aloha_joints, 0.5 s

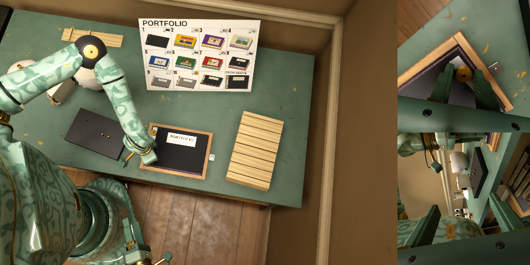R joints 43 68 -85 116 -24 41 121, 293 -122 917, 1 99 -17, 16 -17 -97, 73. L joints 96 21 -127 104 -118 64 -99, 401 103 828, 0 0 -100, -20 98 0, 30. Torso joints 346. Base. Camera 491 -223 2019, 9 28 -96, 94 -33 0
[1.681, 0.370, -2.212, 1.824, -2.057, 1.113, -1.729, 0.27, 0.745, 1.192, -1.491, 2.028, -0.412, 0.712, 2.107, 0.67, 0.346, 0.000, 0.000, 0.000]

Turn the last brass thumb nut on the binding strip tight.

[1.557, 0.444, -2.050, 1.829, -2.207, 1.283, -0.719, 0.27, 0.745, 1.192, -1.491, 2.027, -0.412, 0.712, 2.107, 0.67, 0.346, 0.000, 0.000, 0.000]
